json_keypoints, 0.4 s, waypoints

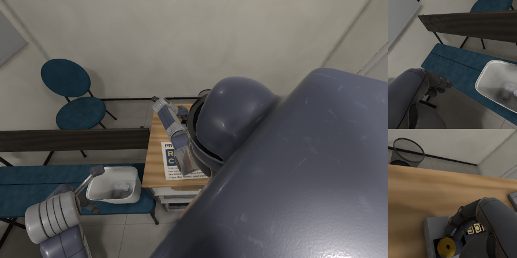R 418 -557 40, 0 1 -100, -25 -97 -1, 31, tips 13 23 124, 24 69 125, 6 67 124, -10 42 57, -22 42 51. L 429 4 229, 0 0 -100, -100 0 0, 96, tips 15 12 123, 21 -106 124, 4 -106 125, -13 -107 122, -28 -104 102. Base. Head -62 54. Camera 68 -66 771, 27 -52 -81, -88 -47 0
{"right": {"points": [418.7, -558.4, 160.0, 425.0, -532.8, 40.3, 412.0, -581.8, 39.8], "thumb": [13.4, 22.7, 124.3], "index": [23.5, 69.4, 125.2], "middle": [5.7, 67.4, 124.2], "ring": [-10.1, 41.7, 56.8], "little": [-22.0, 41.6, 51.3]}, "left": {"points": [428.8, 3.3, 349.5, 370.5, 3.5, 229.6, 486.5, 3.5, 229.3], "thumb": [15.0, 12.0, 123.1], "index": [21.1, -105.7, 124.2], "middle": [4.0, -106.2, 125.3], "ring": [-12.6, -106.9, 121.5], "little": [-28.2, -104.4, 102.2]}, "base": [0.0, 0.0, 0.000], "head": [-1.083, 0.943]}

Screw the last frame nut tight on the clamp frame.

{"right": {"points": [419.2, -557.8, 160.2, 404.8, -533.3, 40.4, 432.9, -580.9, 40.0], "thumb": [15.1, 21.6, 124.3], "index": [23.5, 71.1, 125.2], "middle": [5.8, 70.7, 125.1], "ring": [-10.0, 40.4, 64.7], "little": [-22.2, 40.7, 57.0]}, "left": {"points": [429.0, 3.3, 349.5, 370.7, 3.4, 229.6, 486.7, 3.4, 229.3]}, "base": [0.0, 0.1, 0.000], "head": [-1.081, 0.942]}
